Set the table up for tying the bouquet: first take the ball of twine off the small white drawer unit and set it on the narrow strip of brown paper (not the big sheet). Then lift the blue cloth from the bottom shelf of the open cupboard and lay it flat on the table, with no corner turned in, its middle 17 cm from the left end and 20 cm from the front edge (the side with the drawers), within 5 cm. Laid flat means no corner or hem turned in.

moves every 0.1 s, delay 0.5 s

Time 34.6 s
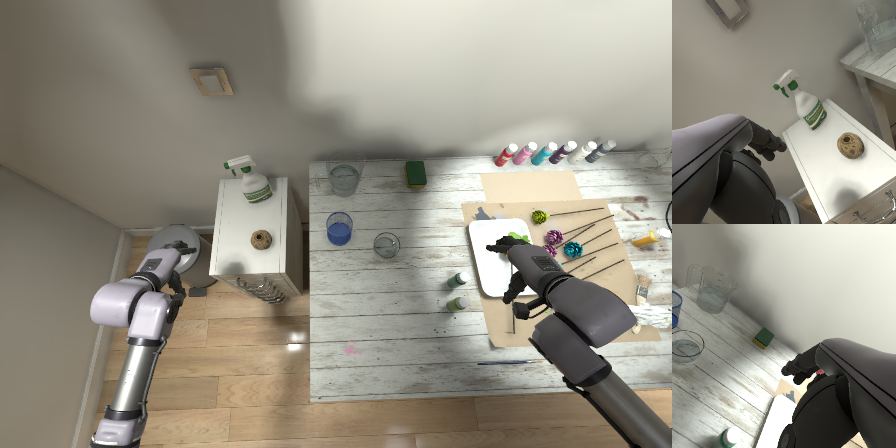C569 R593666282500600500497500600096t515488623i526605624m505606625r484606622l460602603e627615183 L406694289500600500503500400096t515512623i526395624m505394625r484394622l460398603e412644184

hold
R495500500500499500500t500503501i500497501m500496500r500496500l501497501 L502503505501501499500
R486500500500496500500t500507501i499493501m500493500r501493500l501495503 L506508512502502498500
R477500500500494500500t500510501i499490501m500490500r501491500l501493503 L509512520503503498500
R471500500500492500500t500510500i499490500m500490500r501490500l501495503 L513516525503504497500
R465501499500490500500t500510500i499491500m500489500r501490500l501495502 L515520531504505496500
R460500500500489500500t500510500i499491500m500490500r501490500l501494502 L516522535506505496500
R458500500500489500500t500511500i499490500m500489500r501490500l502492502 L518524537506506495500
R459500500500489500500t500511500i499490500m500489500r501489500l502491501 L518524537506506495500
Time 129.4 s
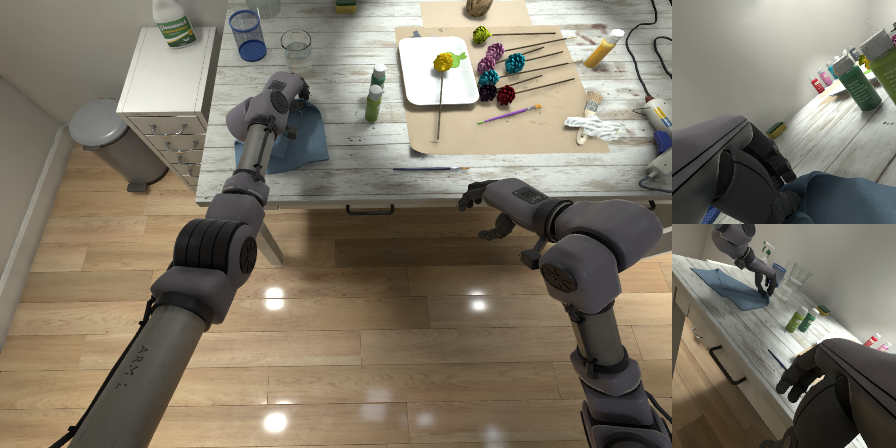C569 R570637302489599504460491591048t515515624i523578625m505578625r486578622l465579609e610635214 L480658395520587545465549420027t516473624i522433626m505429627r487430623l467428611e460606277

hold
hold
Lt499506501
hold
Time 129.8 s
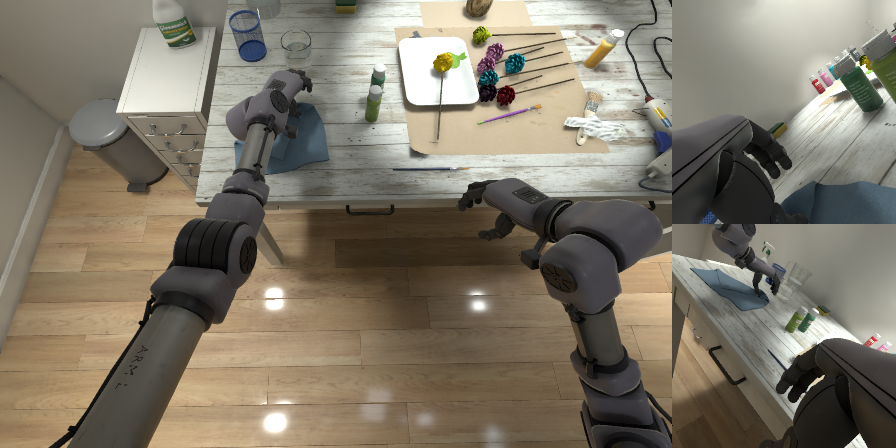C569 R570637302489599504460491591048t515515624i523578625m505578625r486578622l465579609e610635214 L480657395520587545465549421048t515484624i523421626m505422626r486422621l465421609e460606277

L499501498
L497496496
L494488494
L491480492t500503500
L487474489t500498500
L481471483t501496500
L475472476t500496500
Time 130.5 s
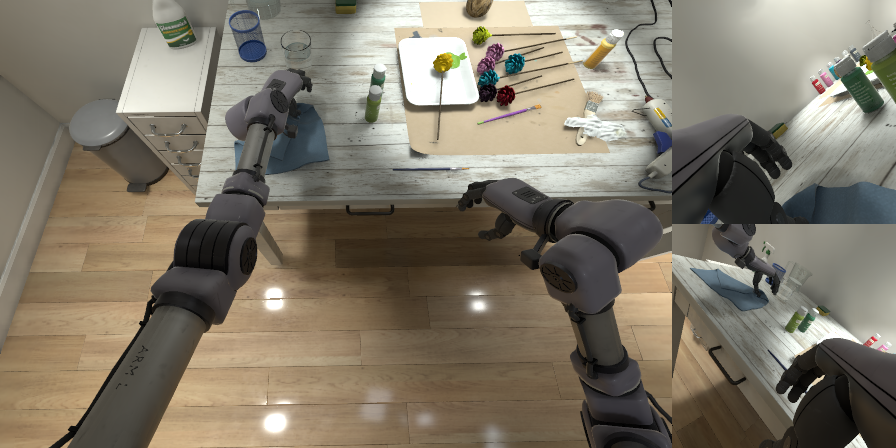C569 R570637302489599504460491591048t515515624i523578625m505578625r486578622l465579609e610635214 L480656394520587545464549420050t515487625i523421626m505422626r486422621l465421609e460608276

L470479471497502501500t500497500
L467487468493504502500
L464493466492504502500
L462496463493504502500
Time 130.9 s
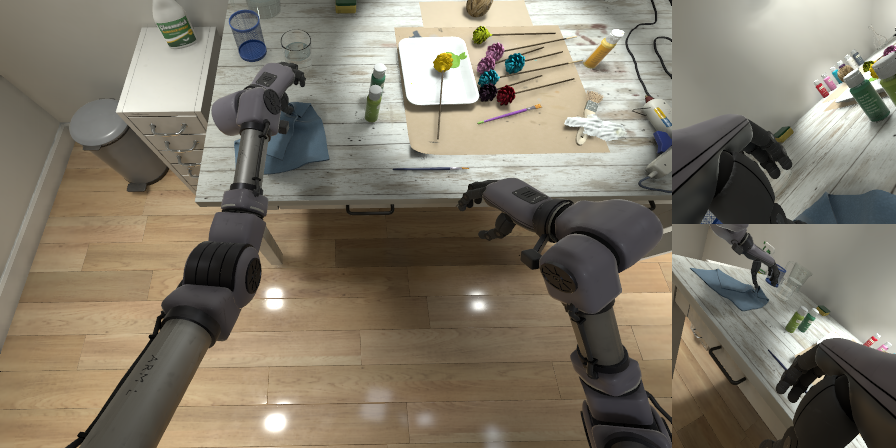C569 R570637302489599504460491591048t515515624i523578625m505578625r486578622l465579609e610635214 L474646389520587545465549421051t515488625i523421626m505422626r486421621l465421609e459619269

L461498461493504502500
L461499461493504502500
L461498462492504502500
L461498461492504502500
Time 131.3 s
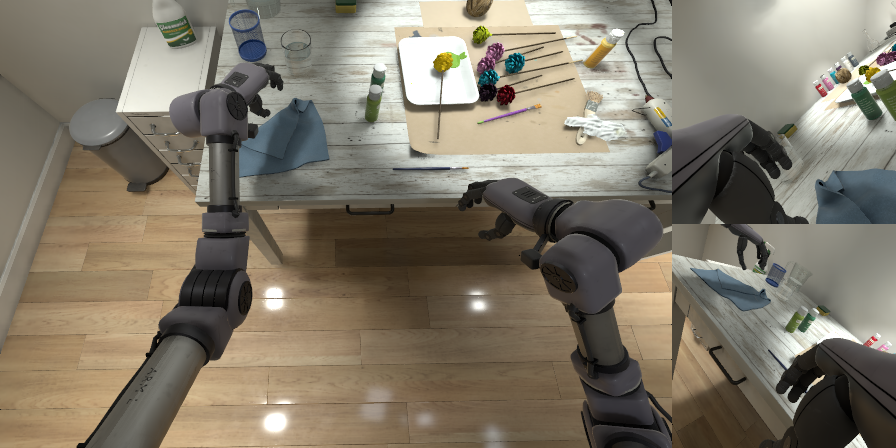C569 R570637302488599504460491591048t515515624i523578625m505578625r486578622l465579609e611635214 L461640376519590538461543419048t515485625i523421626m505422626r486421621l465421609e452628262

L461498462493503501500
L461499462493503501500
L460499461493504502500
L460498461493504502500
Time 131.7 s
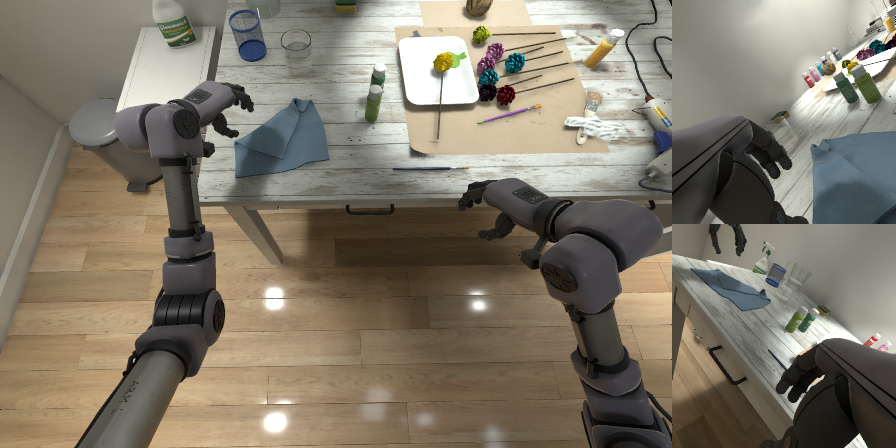C569 R570637302488599504460491591048t515515624i523578625m505578625r486578622l465579609e611635214 L444639359518594528455534417048t515485625i523421626m505422626r486421621l465421609e437634254

L460498461492504502500
L462498463493503501500
L466499467494503501500
L471499471494503501500
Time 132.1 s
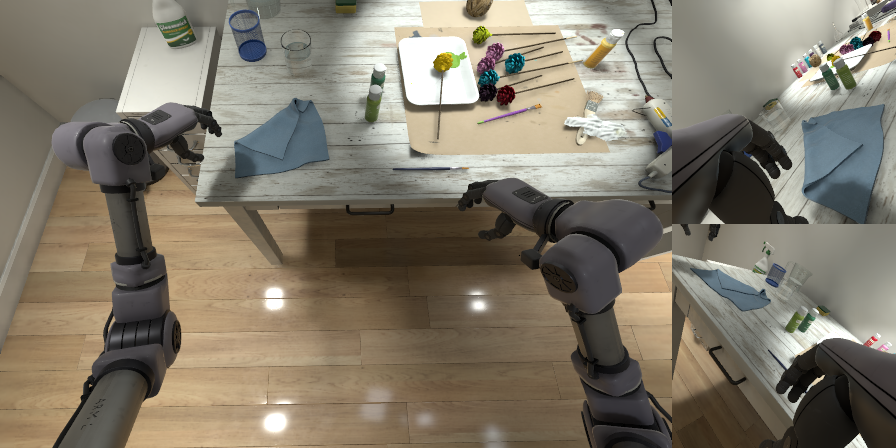C569 R570637302488599504460491591048t515515624i523578625m505578625r486578622l465579609e611635214 L428638343516597519451525416048t515485625i523421626m505422626r486421621l465421609e418635244

L475499476495502501500
L481499482497501501500
L487499487498501500500
L491499491498501500500
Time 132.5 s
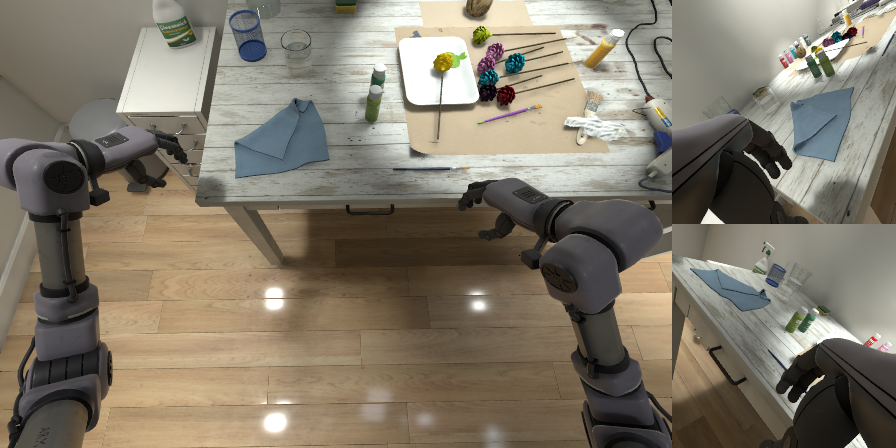C569 R570637302488599504460491591048t515515624i523578625m505578625r486578622l465579609e611635214 L413637327514599509446515417048t515485625i523421626m505422626r486421621l465421609e396629231

L495500496
L498500499
hold
hold
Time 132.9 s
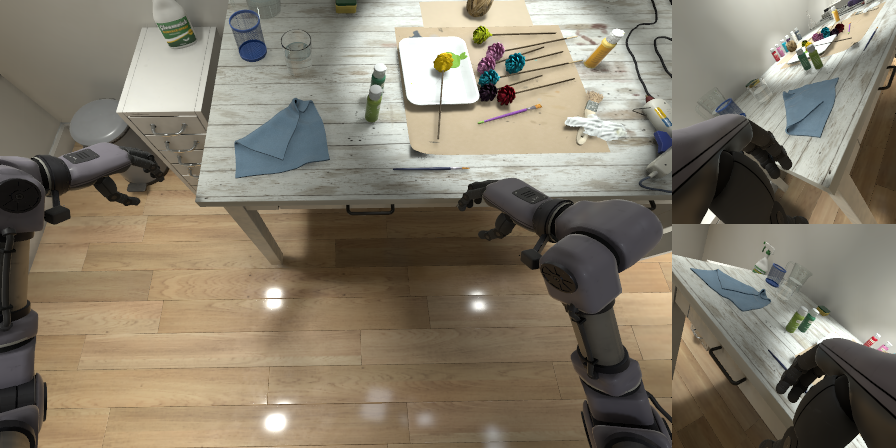C569 R570637302488599504460491591048t515515624i523578625m505578625r486578622l465579609e611635214 L404637318512599504444510418048t515485625i523421626m505422626r486421621l465421609e383621222

R493501505500499500500 L504501503500498500500
R486502511500497500500 L508502507500496500500
R478502517499496500500 L511502511500495500500
R473502521499495500500 L514502513499494500500
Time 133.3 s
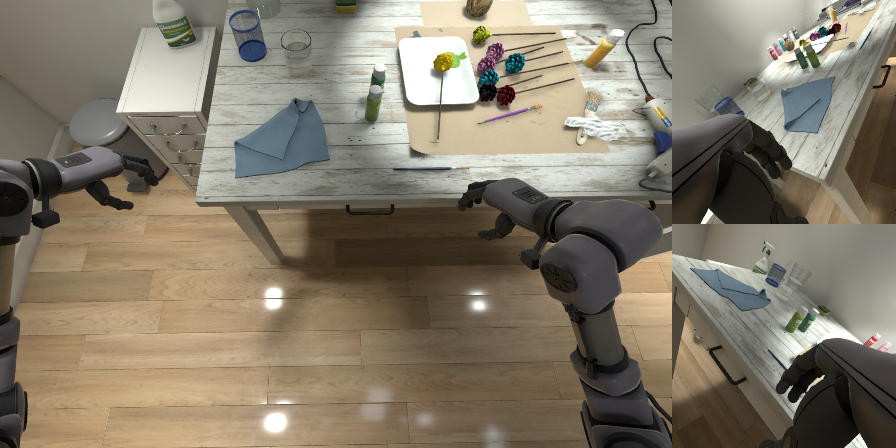C569 R570637302489599504460491591048t515515624i523578625m505578625r486578622l465579609e610635214 L403637317512599503444509418048t515485625i523421626m505422626r486421621l465421609e382619221

R466502525499494501500 L518504515499492500500
R461503528499493501500 L520504517500491501500
R458504530499492500500 L523505519499490501500
R455504532499491500500 L526505521499489500500
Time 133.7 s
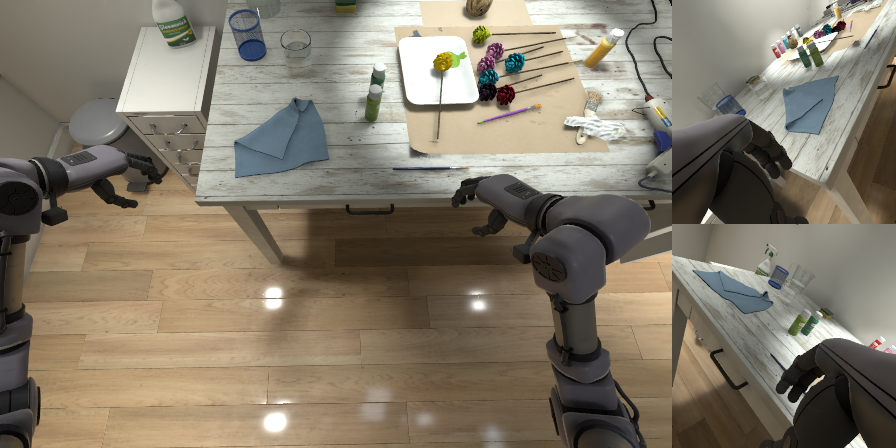C569 R565638306488599504457492590048t515515624i523578625m505578625r486578622l465579609e595643222 L406638320512599503448509415048t515485625i523421626m505422626r486421621l465421609e386623224

R454503533499491500500 L528506523499488500500
R455503533499491500500 L529506524499487501500
R456504532499492501500 L530506524499487501500
R455504533499492501500 L530506524500486501500
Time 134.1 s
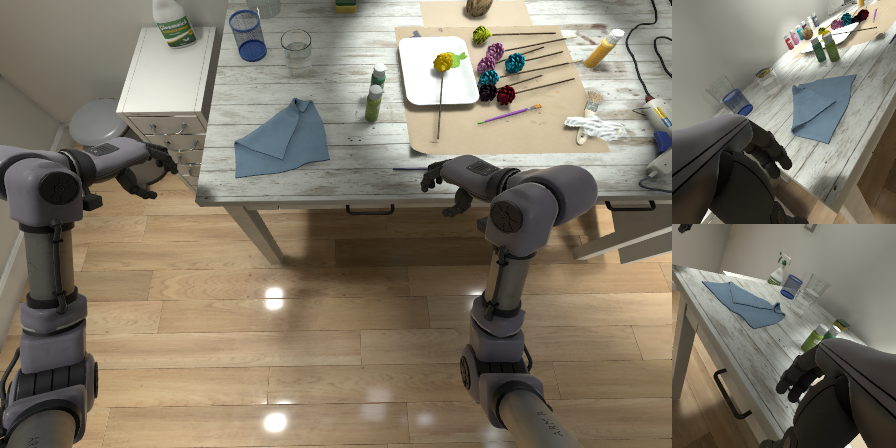C569 R549640317486599501448492585048t515515624i523578625m505578625r486578622l465579609e563647238 L414639327512599503459508409048t515485625i523421626m505422626r486421621l465421609e402633233

R456504532499492501500 L523505519500487501500
R454505533499492501500 L519505514499487501500
R455505533500492501500 L516507513499490501500
R457505533500492501500 L516510513500493501500
